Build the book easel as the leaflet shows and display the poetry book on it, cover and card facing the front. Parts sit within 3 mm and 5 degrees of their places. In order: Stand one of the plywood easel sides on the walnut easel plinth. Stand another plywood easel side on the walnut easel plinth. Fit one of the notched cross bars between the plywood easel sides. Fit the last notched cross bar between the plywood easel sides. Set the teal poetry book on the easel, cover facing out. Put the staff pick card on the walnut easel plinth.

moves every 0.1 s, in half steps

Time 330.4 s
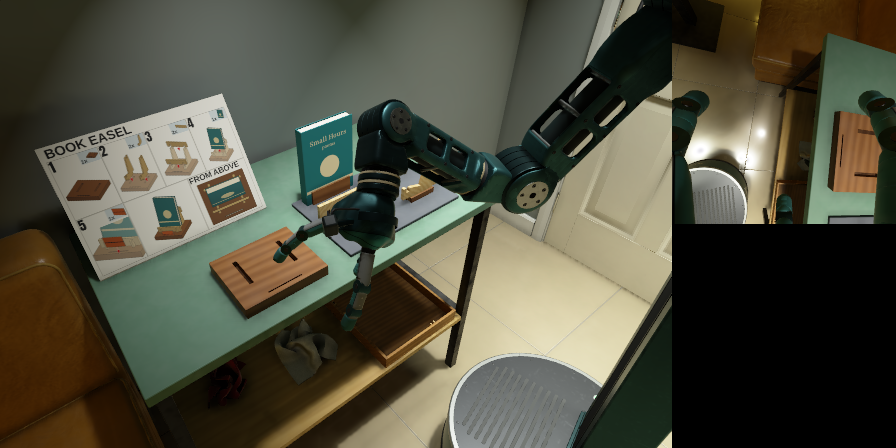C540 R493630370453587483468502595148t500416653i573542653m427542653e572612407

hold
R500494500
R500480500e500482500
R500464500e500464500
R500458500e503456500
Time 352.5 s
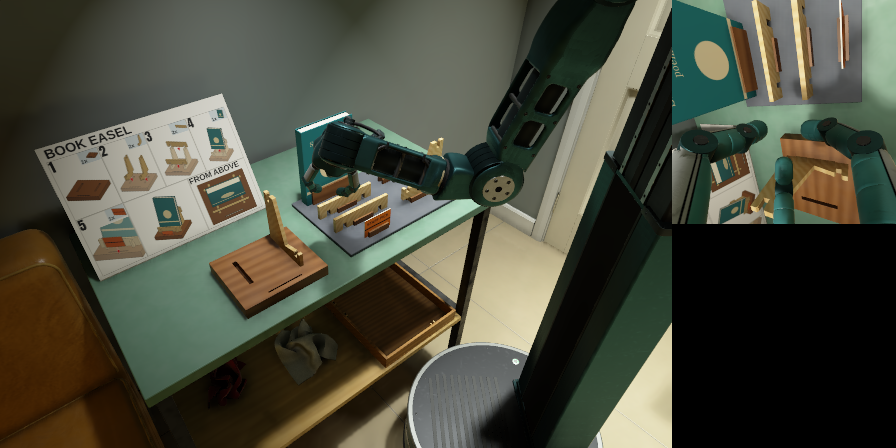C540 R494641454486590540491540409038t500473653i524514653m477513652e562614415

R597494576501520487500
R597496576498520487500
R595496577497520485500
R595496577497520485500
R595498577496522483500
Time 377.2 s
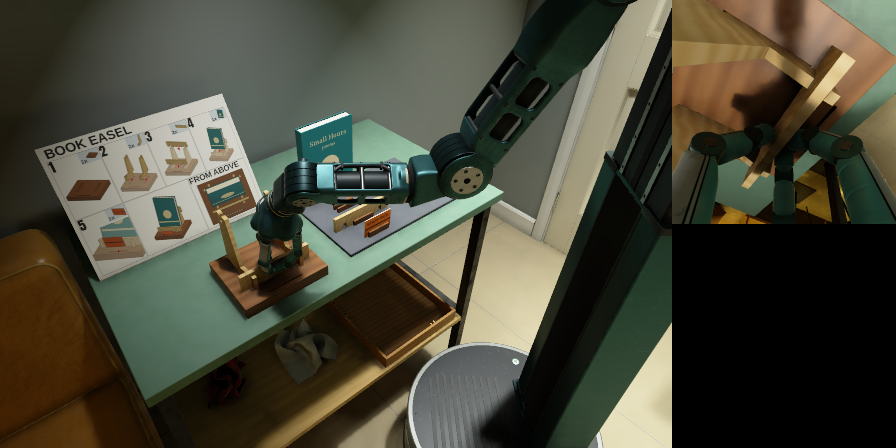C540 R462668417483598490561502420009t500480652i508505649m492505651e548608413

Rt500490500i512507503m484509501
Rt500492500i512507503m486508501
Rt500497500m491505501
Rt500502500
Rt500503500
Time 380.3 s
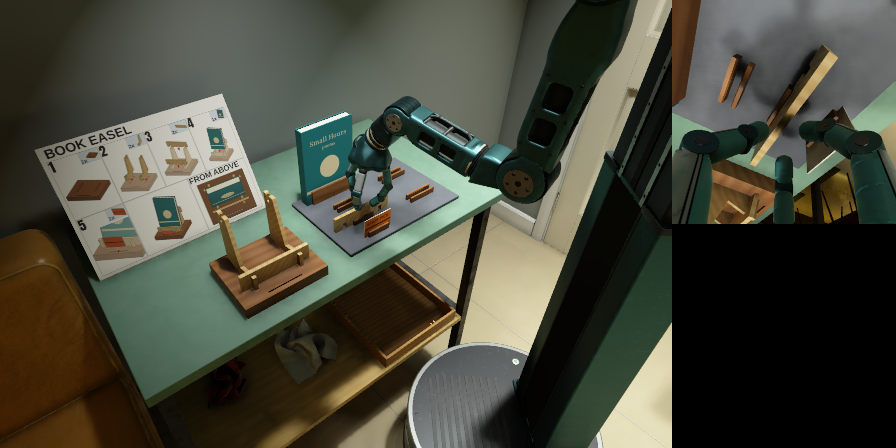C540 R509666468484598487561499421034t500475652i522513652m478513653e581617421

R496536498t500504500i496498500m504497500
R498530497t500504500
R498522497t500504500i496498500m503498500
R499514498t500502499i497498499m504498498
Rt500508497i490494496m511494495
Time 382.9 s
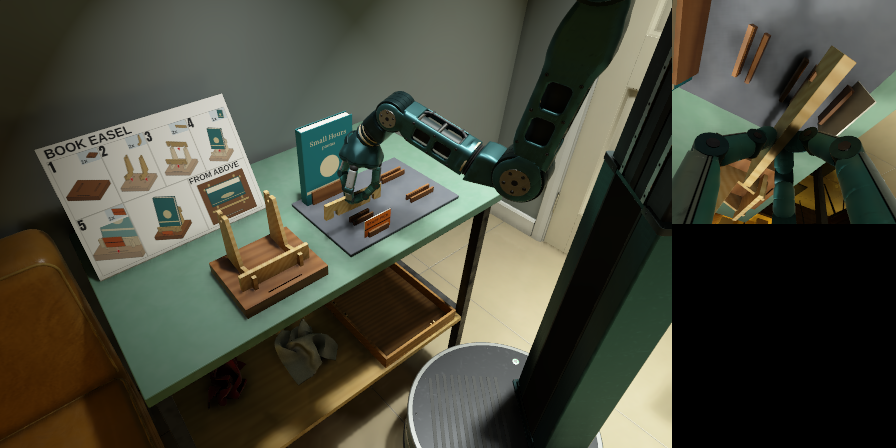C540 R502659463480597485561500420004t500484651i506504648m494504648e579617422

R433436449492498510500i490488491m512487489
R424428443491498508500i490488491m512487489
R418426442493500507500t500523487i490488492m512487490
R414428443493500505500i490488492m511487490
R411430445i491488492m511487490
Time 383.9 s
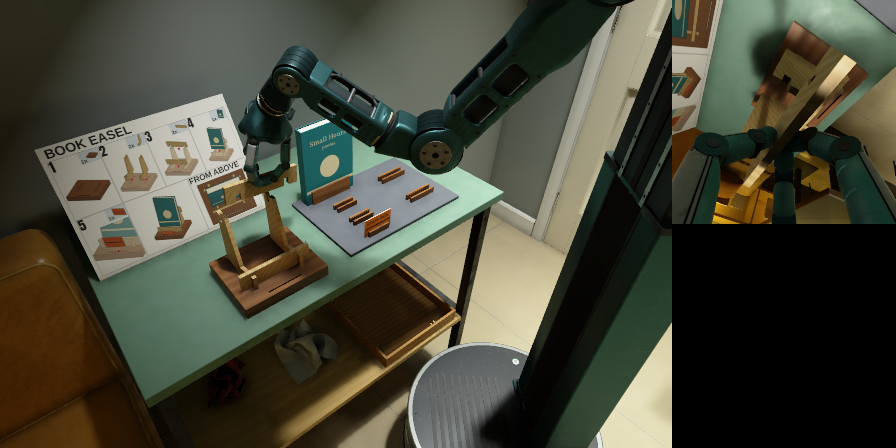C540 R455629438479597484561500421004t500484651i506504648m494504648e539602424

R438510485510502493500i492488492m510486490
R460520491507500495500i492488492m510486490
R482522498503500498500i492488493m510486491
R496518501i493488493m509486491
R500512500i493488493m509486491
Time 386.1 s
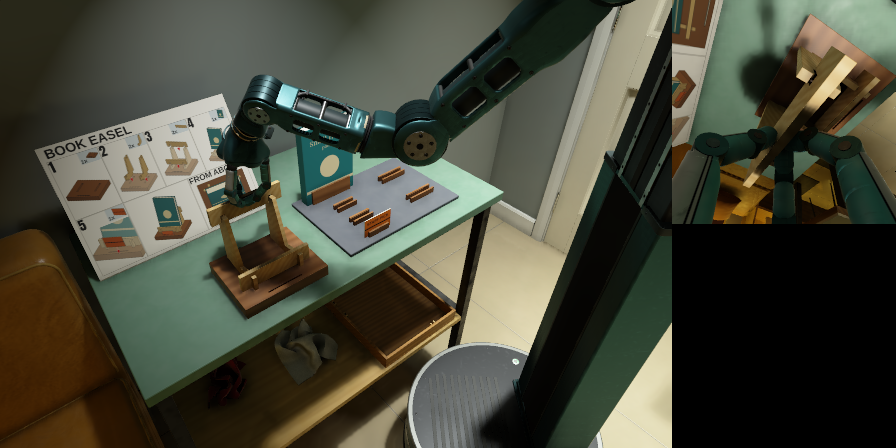C540 R448640436485598488561500421004t500484651i507504648m494504648e531597422

R501518502i497487495m506485493
R500514500i497487495m506485493
R500512500i497487495m506485493
R500508500i497487495m506485493
R500506500i497487495m506485493
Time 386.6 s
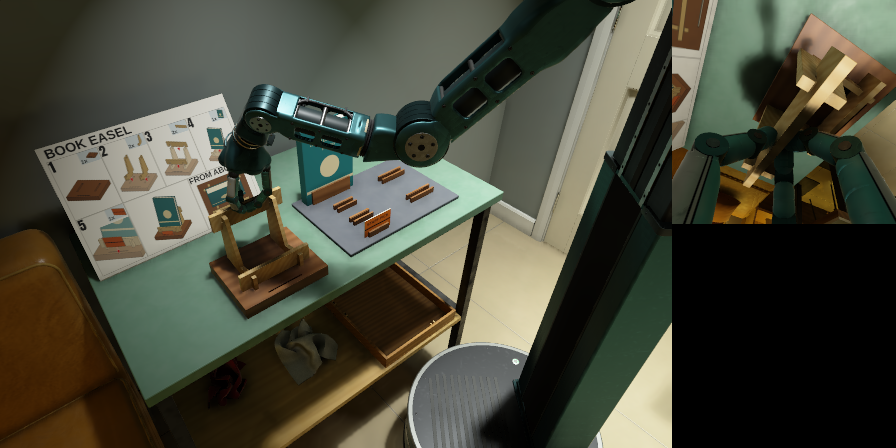C540 R448644436485598488561500421004t500484651i507504648m494504648e532597422

Ri497487495m506485493
Ri497487495m506485493
Ri497487495m505485493
Ri497487495m505485493
Rt500519489i495494497m507493495
Rt500507497i499497499m501496499
Rt500499500i501500500m499500500
Rt500499500i501501500m499501500
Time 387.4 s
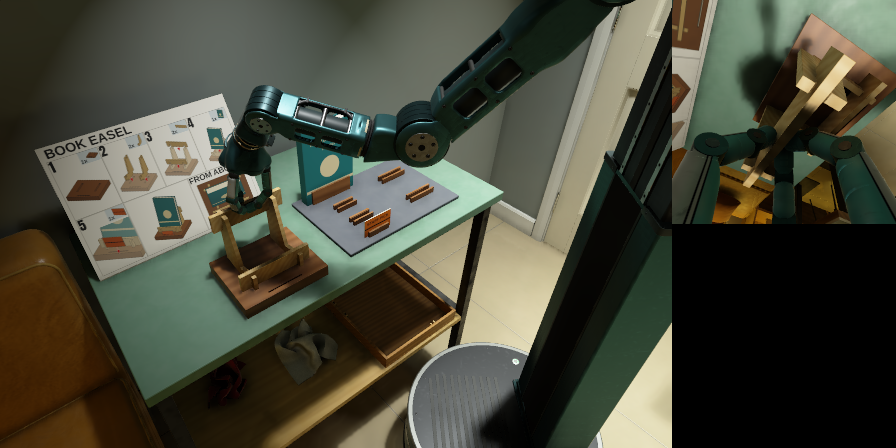C540 R448644436485598489561500421006t500483652i507504648m493504648e532597422

Rt500499500i502501500m498501500
R500502500t500499499i502501500m498501500
Rt500495500i507504501m493504501
Rt500493500i511507503m488507503
Rt500494501i511506503
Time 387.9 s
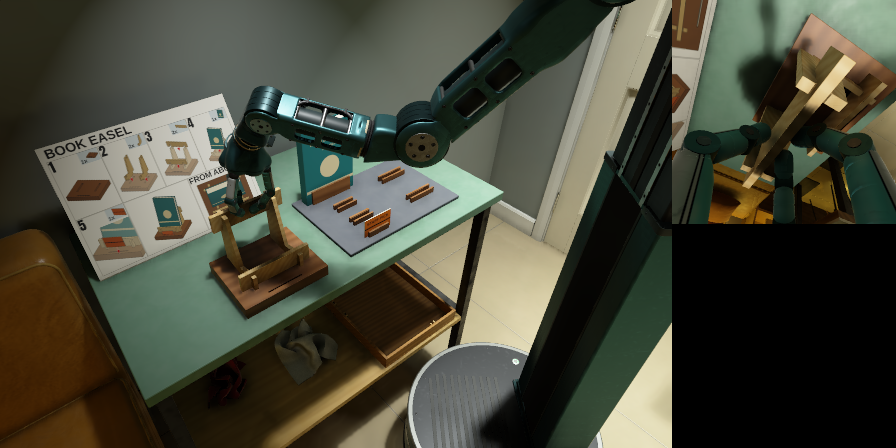C540 R448645436485598489561500421024t500476652i516509650m484509650e532597422

Rt500498501i507504503m493504503
hold
Ri502501501m498501501
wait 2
R503480500
R505460504
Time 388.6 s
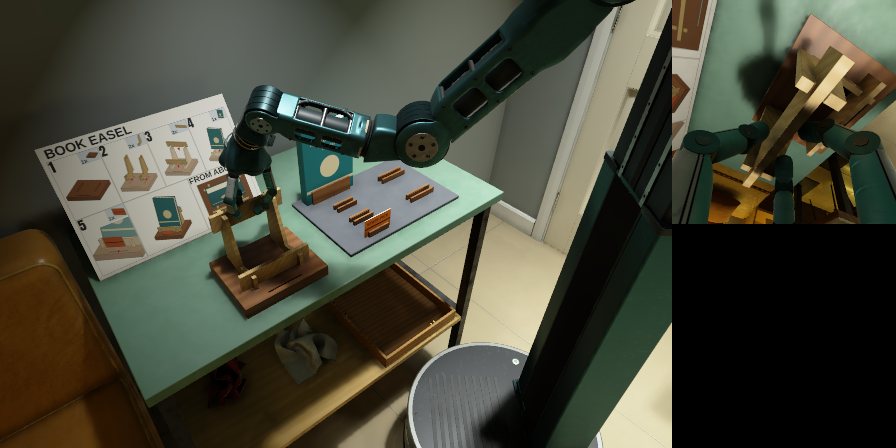C540 R448643436485598488561500421033t500475652i521512652m479512652e532597422

R513444515499500508500
R526438531494500516500
R548444559492502523500
R567452585489504527500t500497500i503502500m497502500
R576464598488502525500t500492500i508504500m492504500
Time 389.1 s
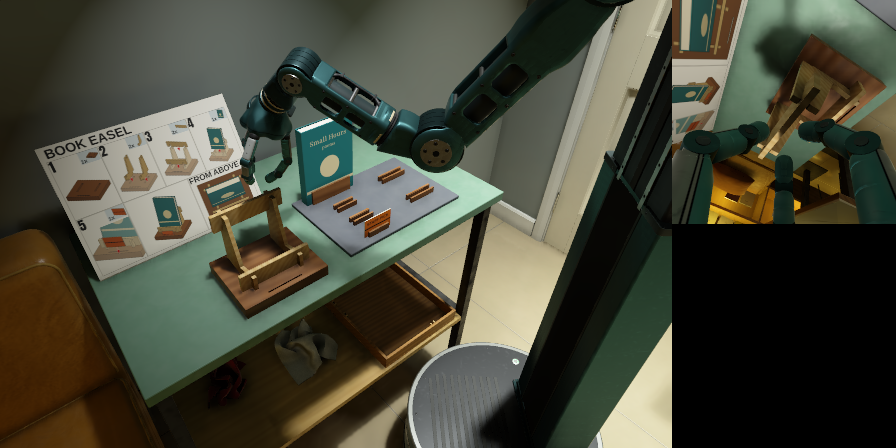C540 R457629448469594484559506419034t500475652i522513652m478513652e543604428

R575468601489502520500t500486500i512507500m488507500
R574472602493502515500t500486500i513507500m487507500
R574476602495502511500
R574478602495500506500
R572480601494500502500
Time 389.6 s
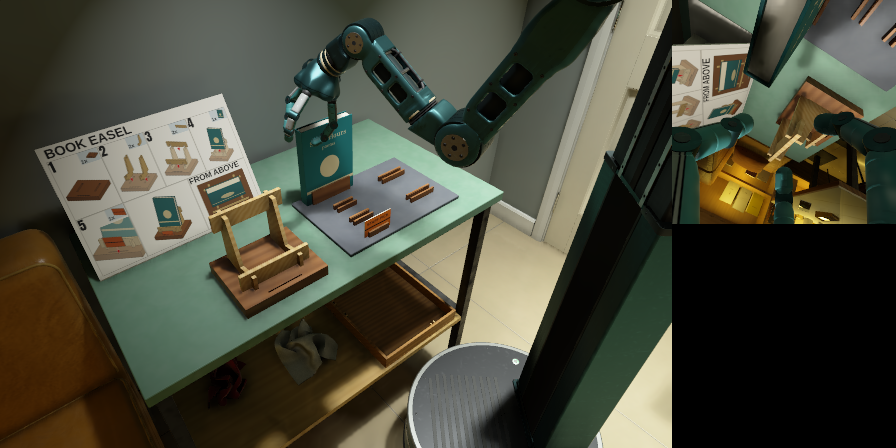C540 R477621475457588478557508418066t500458653i536521652m464521652e556608440

R566482595494498499500
R558488584494498499500
R548490569493496497500
R538496554495496496500
R524500537495496496500
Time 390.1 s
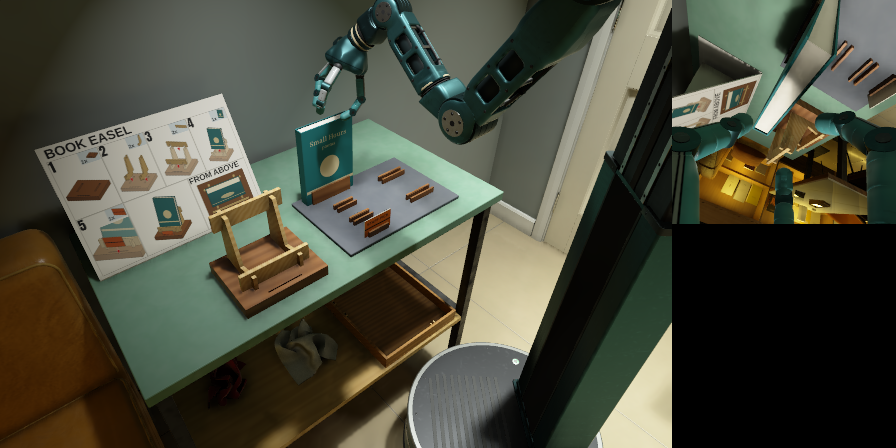C540 R491618495459587472559503420068t500458653i536521652m464521652e559604453

R513502522496496498500
R505502511
hold
R500500500
hold
R499502498
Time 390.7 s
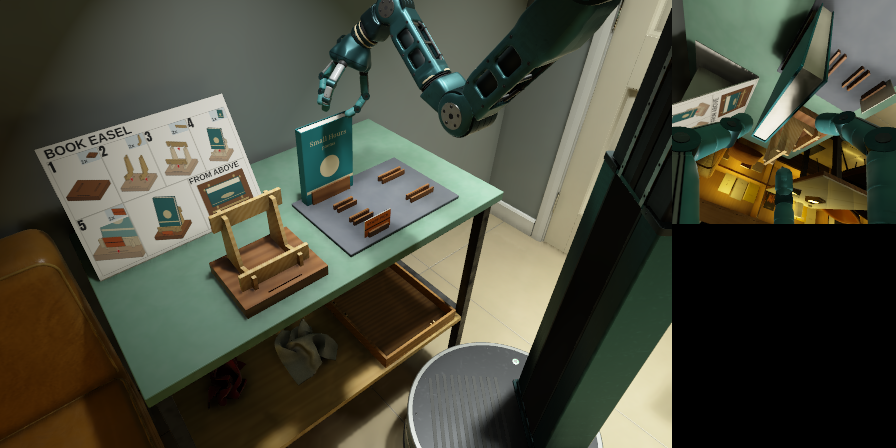C540 R493618498460587470561501421068t500458653i536521652m464521652e560603455

R498512497
R494528495
R493544493499500498500
R490554490t500503500i498499500m502499500
R489552491t500505500i496498500m504498500
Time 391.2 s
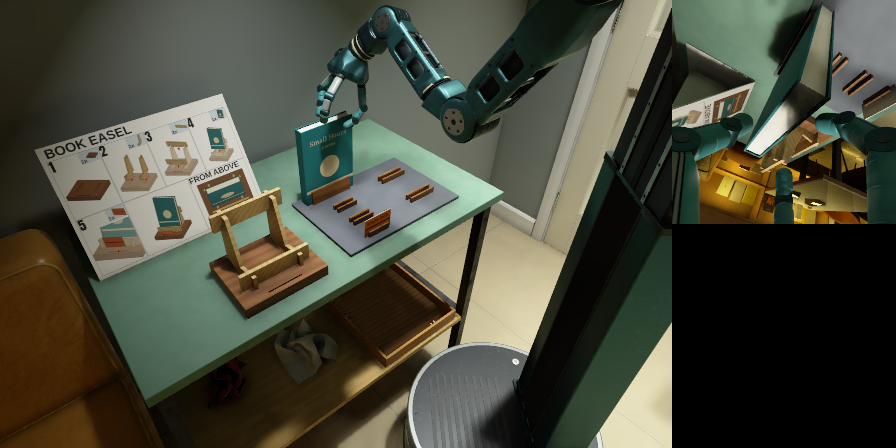C540 R492627497461587469561500421067t500458653i536521652m464521652e561605452

R491544494t500505500
R494532495t500505500i496498500m504498500
R497520495i496498500m504498500
R499510498t500503499i496498499m504498499
Rt500509498i489494497m511494497
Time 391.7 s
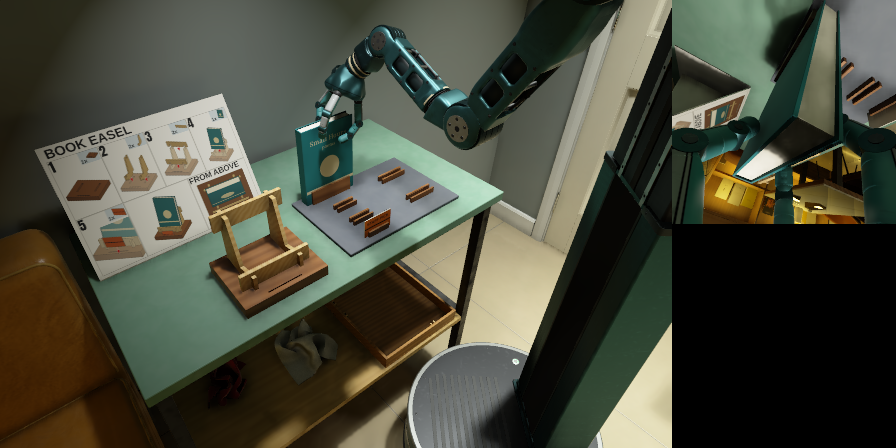C540 R490634496461587470561500421054t500465652i531518652m469518652e561606450

Rt500502500i499499500m502499500
Rt500505499i495497499m506497499
Rt500511497i488493496m512493496
Rt500520492i477487489m523487489
Rt500519492i478487489m522487488
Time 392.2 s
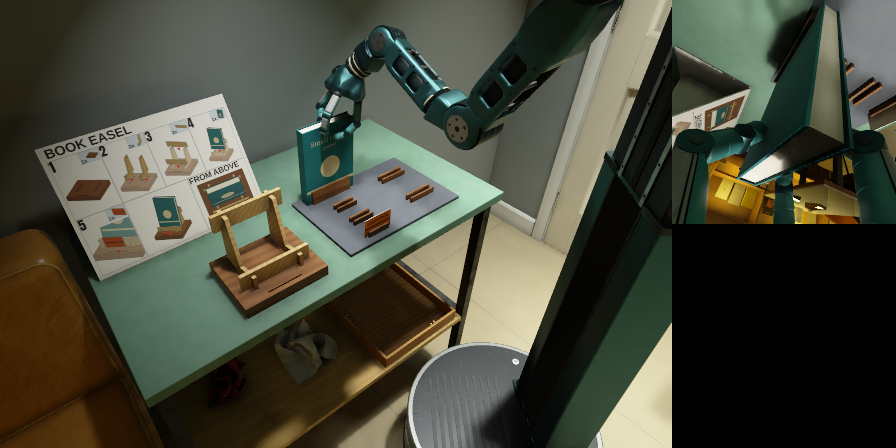C540 R490635496461587470561500421030t500473651i518510648m481511649e562606450

R500498500t500522491i482489491m520489490
R500490500t500524490i486491493m516491492
R500482500t500523490i487492493m514491492
R500468500i488492493m513491492
R500458500t500524490i488491493m513491492
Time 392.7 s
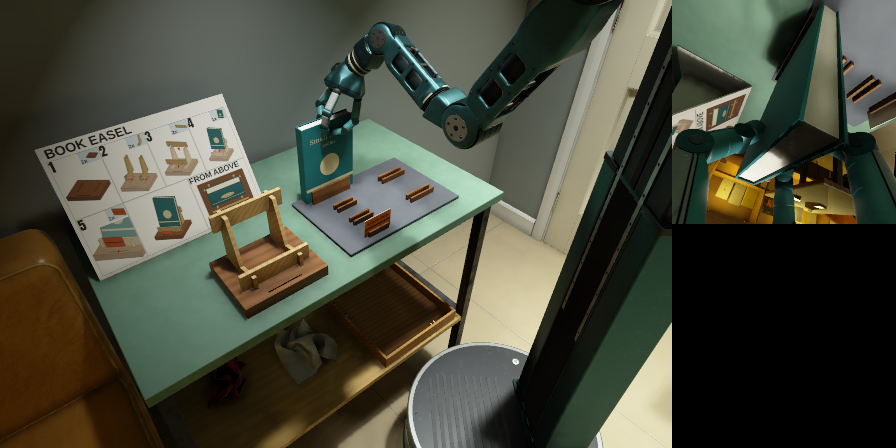C540 R490632496461587470561500421025t500472652i514508648m485508648e561606450

R502452499t500524489i489491493m512490492
R502454499i489491493m512490492
R502464499i489490493m512489492
R501472502i490490493m512489492
R501478502t500525489i490490493m511489492
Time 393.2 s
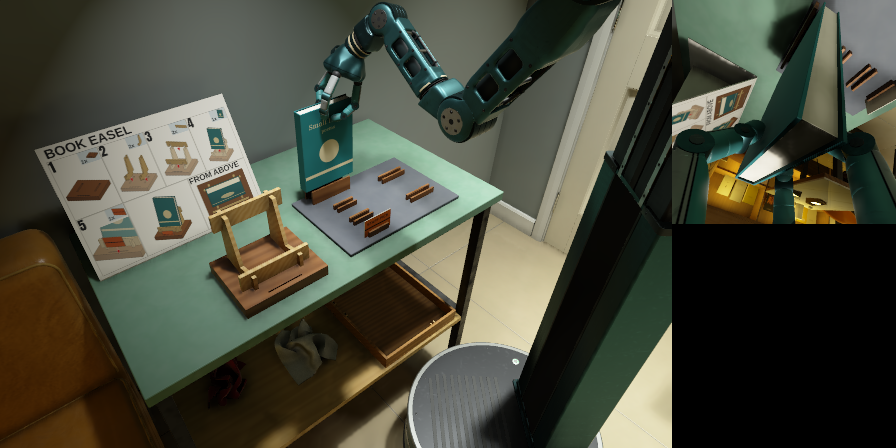C540 R490622496461587470561500421025t500471652i514508648m485508648e559604453

R500484500i490489493m511488492
Ri490489493m511488492
R502494499t500524489i491488493m510487492
Ri491488493m510487492
Rt500525489i491488494m510487493
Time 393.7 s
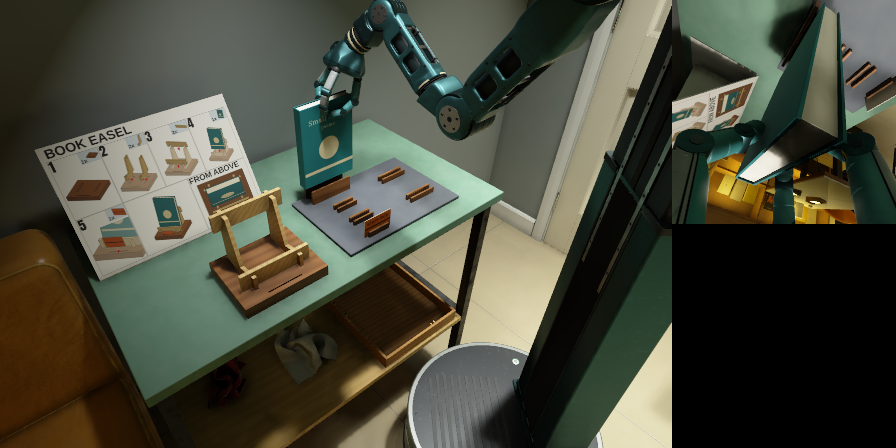C540 R490621496461587470561500421025t500471652i514508648m485508648e558603454

R500496497i492488494m509487493
R499490484500498497500i492488494m509487493
R495484465497496495500i492488494m509486493
R488476438494494492500i493488494m509486493
R484474414489492488500i493487494m508486493
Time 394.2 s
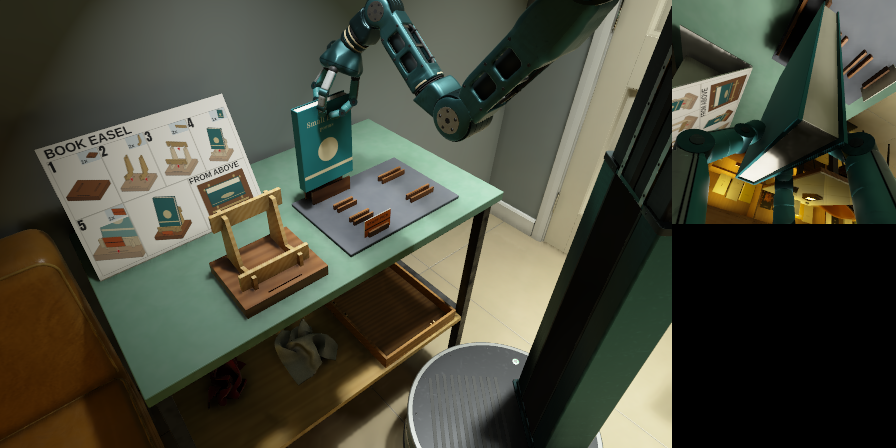C540 R489618488465587467563496422025t500472652i514508648m485508649e556603452

R481474396485492486500i493487494m508486493
R476476385483492485500t500525488i494487494m508486493
R468480381483494485500i494487494m507486493
R461486381486496488500i494487494m507485493
R448490387491500494500i495487494m507485493
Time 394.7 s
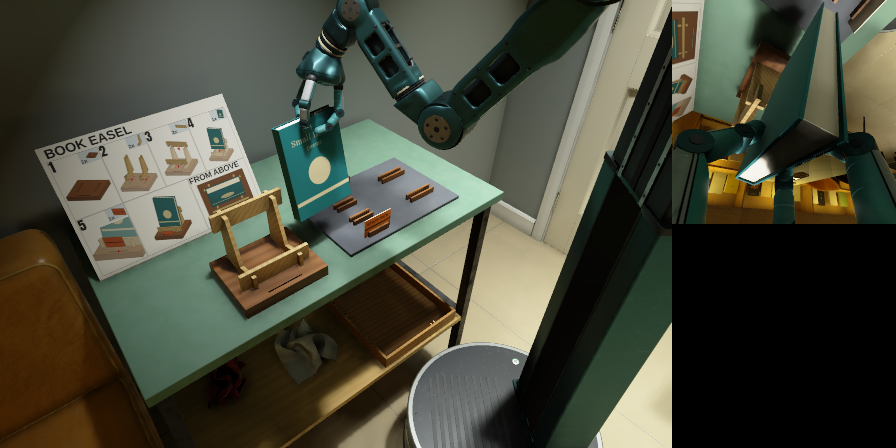C540 R481614458478586453565477428025t500472652i514508648m485508649e547603444

R437494393494504499500i495487494m507485493
R429496398498506501500i495487495m506485493
R427500405502508506500i496487495m506485494
R431504419505510507500i496487495m506485494
R443508435507510507500i496486495m505485494
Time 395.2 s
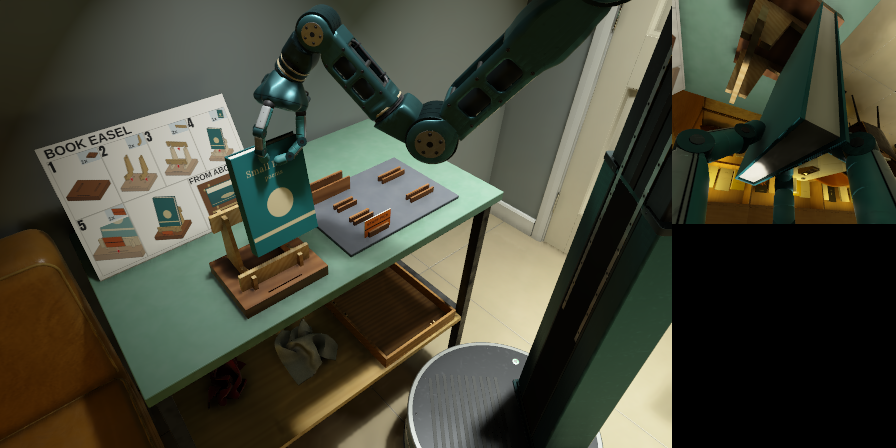C540 R463614432474585455561478424025t500472652i515508648m485509649e539601430

R459518465506508505500i496486495m505485494
R477530494504506502500i497486496m505485494
R490528510t500526488i497486496m505484494
R497518509i497486495m505485494
R500506507i497486495m504485494
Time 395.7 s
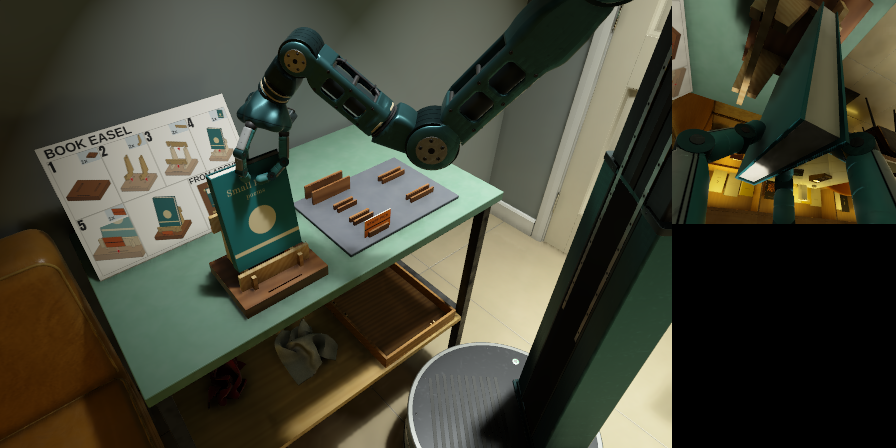C540 R456621429471586459558482421025t500472652i515509648m485509649e539602427

Ri497485495m505485494
Ri497486495m505485494
Ri497486495m505485494
Ri497486495m505485494
Ri498486495m505485494
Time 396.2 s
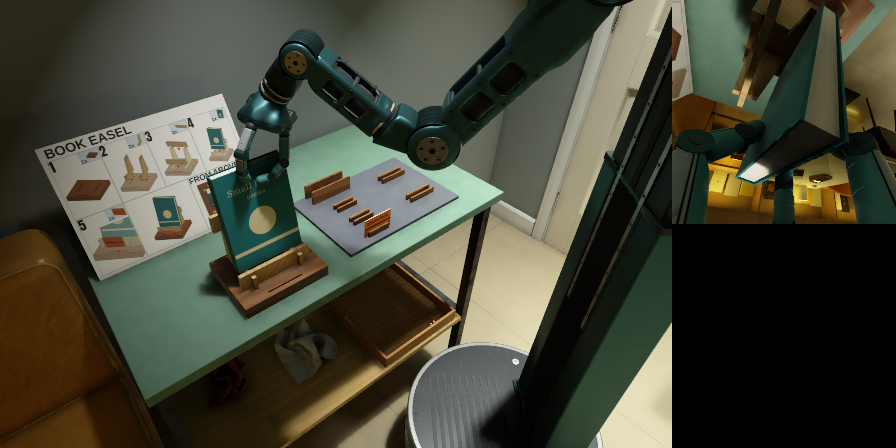C540 R456621429470586459558482421025t500472652i515508648m485509649e539602427

Rt500526487i498486495m505485494
Ri498486496m505485494
Ri498486496m505485494
Ri498486496m505485494
Ri498486496m505485494
Ri498486496m505485494
Ri498486496m505485494
Ri498486496m505485494
R500498503i498486496m504485494
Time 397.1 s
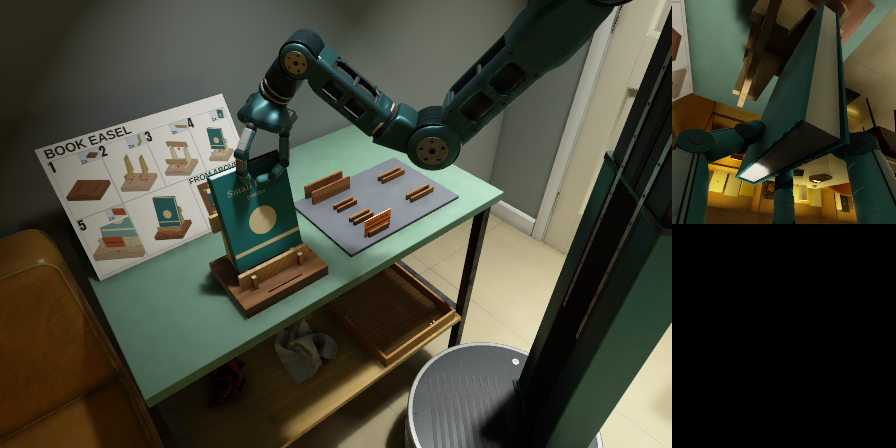C540 R456621429470586459558482421025t500472652i515509648m485509649e539602427

R496500508497498500500i498486496m504485494
R493504515493496497500i498486496m504485494
R491508516493498497500i498486496m504485495
R490510514495500496500i498486496m504485495
R492508513494500495500i498486496m504485495
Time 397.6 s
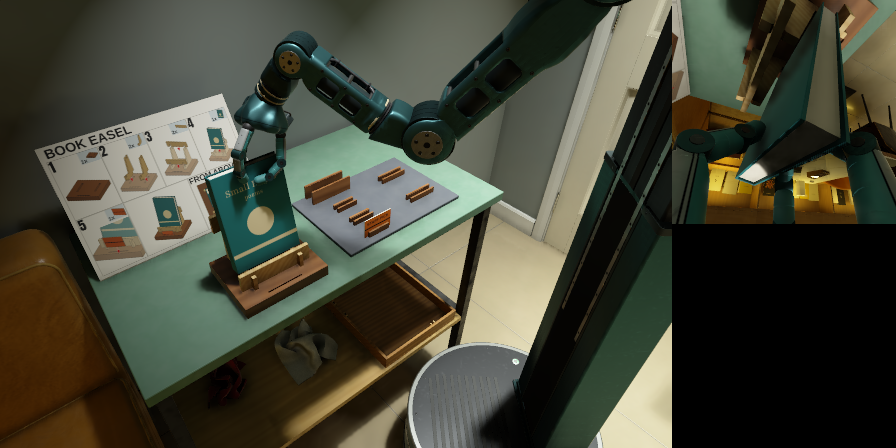C540 R454624432473585455559477422025t500472652i515509648m485509648e537600429

R494506512495500496500i498486496m505485495
R495504511496500498500i498486497m505485495
R497502507496500498500i498486497m505485495
Rt500526487i498486497m505485495
Ri498486496m505485495
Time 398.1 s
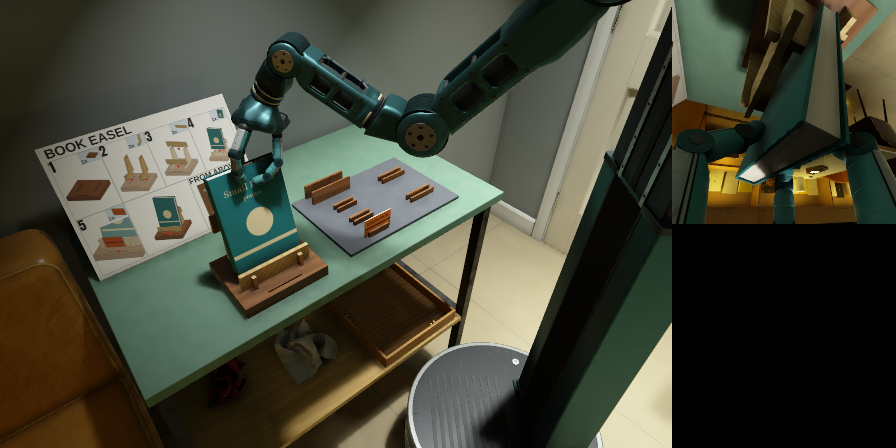C540 R452625434476584451558472424025t500472652i515509649m485509649e535598431

Ri498486496m505485495
Ri498486496m505485495
R502500499t500514495i498495499m504494498
Rt500501500i500500501m501500500
Rt500499500i501501500m499500500
Rt500499500i502501500m498501500
Rt500499499i503501500m498501500
R500502500t500499499i503502500m497502500
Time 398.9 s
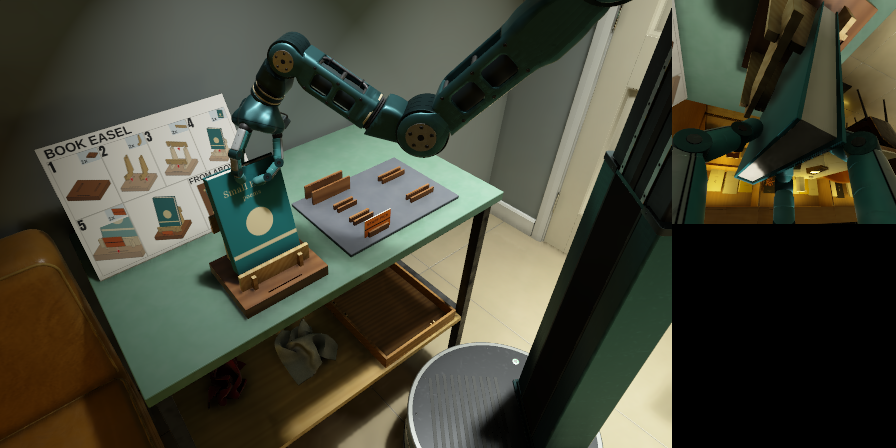C540 R453625434475584451558473423030t500468652i516509649m483510649e535598431

Rt500492500i512507502m488507502
R500500500t500488500i514508503m485508503
Rt500491501i513508503m487508503
Rt500498501i508505502
Rt500503501m496502501
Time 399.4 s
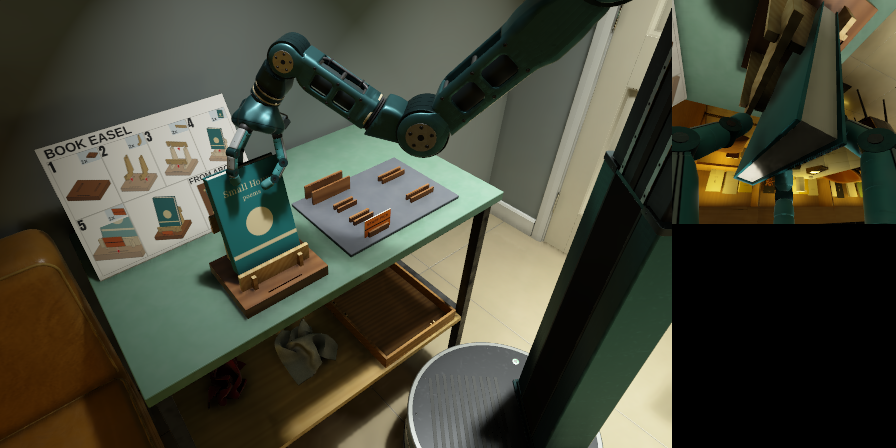C540 R453625434475584451558473424060t500458653i531518652m468518652e535598431

Rt500503500i502501500
Ri502501500
Rm499501500
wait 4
R500502500
hold
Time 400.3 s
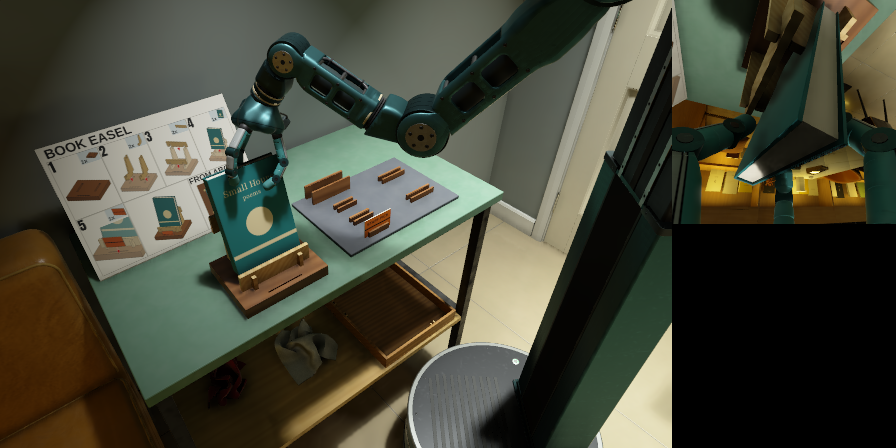C540 R452625434475584451558473423062t500461653i534520652m466520653e535598431

hold
hold
R500482507
R503460515500502500500
R508438526503506500500
R523430533504514499500
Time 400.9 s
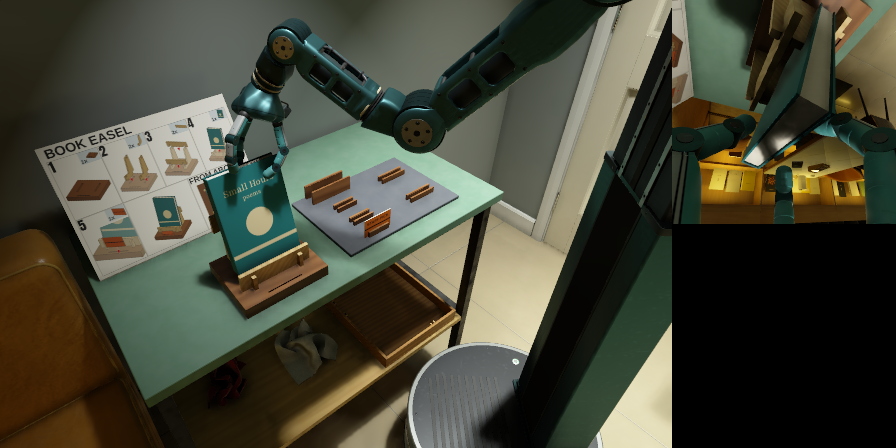C540 R453618437474584452557473422062t500461653i534520652m466520653e533596433

R557446540509530499500
R594476547513546498500t500503500i498499500m503498500
R611514544514548495500t500509500i493496500m508496500
R612542539510544490500t500512500i490494500m511494500
R608564532508540487500t500513500i490494500m511494500
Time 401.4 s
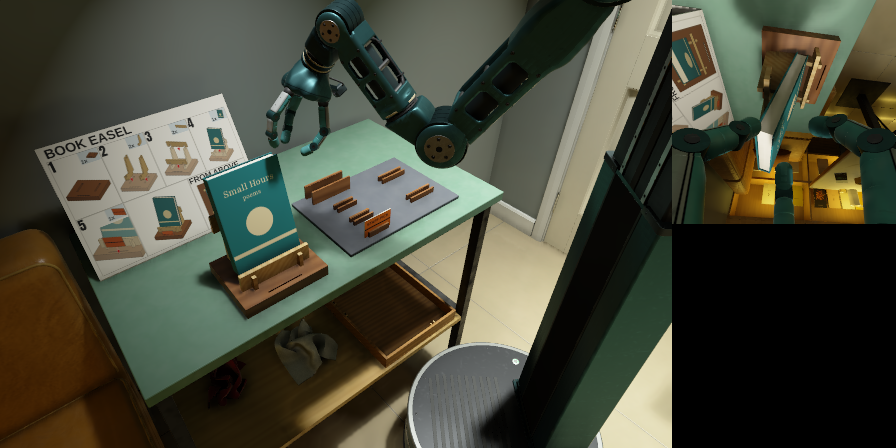C540 R476615449463589473525481405048t500468653i529517652m472516653e546606431

R601576530509538484500t500513500i490494500m511494500
R599584526510536479500t500506500i490494500m505497500
R596586523507534475500t500505500i496498500m505497500
R594586523508532473500i496497500m504498500
R589586523508532473500t500505498i496498498m506496497
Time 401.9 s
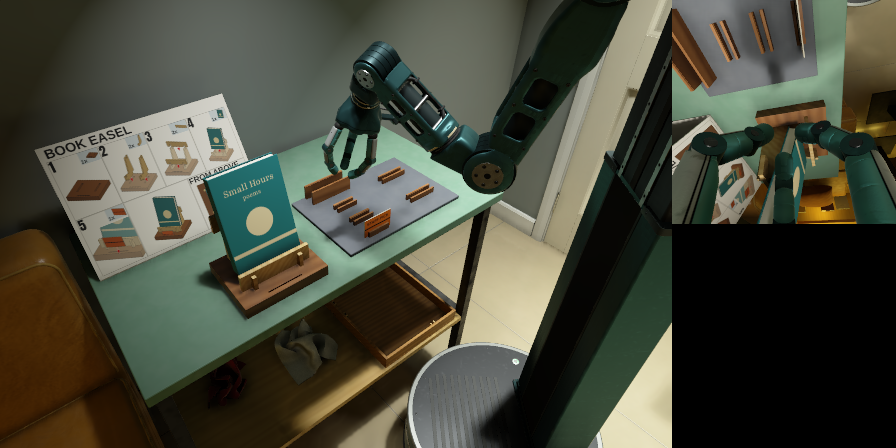C540 R502636456474596490489487401024t500481653i518510653m482510653e567615424

R578584521507530471500t500501500i498499500m502499500
R566578518507526471500
R551566513506522474500m499501501
R536554509505518479500
R523540506503514483500
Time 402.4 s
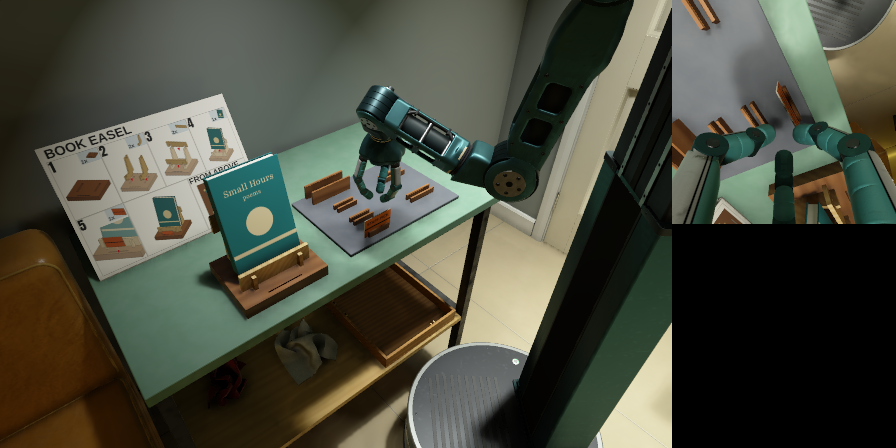C540 R519655461495600499465497406020t500481653i516509652m484509653e574616421

R512526504502508489500
R504512502501504494500
hold
hold
hold
R500508500
